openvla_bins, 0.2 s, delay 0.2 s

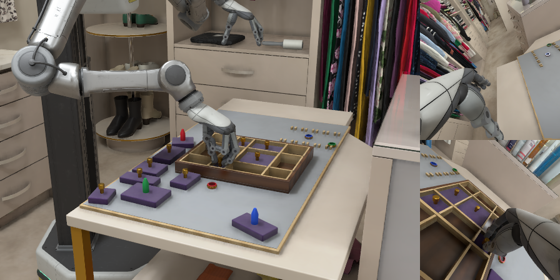R 21 46 1310, 0 94 35, 95 11 -28, 9, tips 17 42 135, 25 65 135, 6 70 135, -11 43 72. L 110 -344 1816, 0 93 35, -100 0 0, 104, tips 9 10 133, 25 -112 135, 6 -113 135, -11 -113 131. Base. Camera 563, 0 -94 -35

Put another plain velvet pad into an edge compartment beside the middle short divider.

128 128 128 128 128 128 29 128 127 129 128 130 128 128 129 127 128 128 128 128 128 128 128 128 128 255 128 128 128 128 128 128 128 128 128 128 128 128 128 128 128
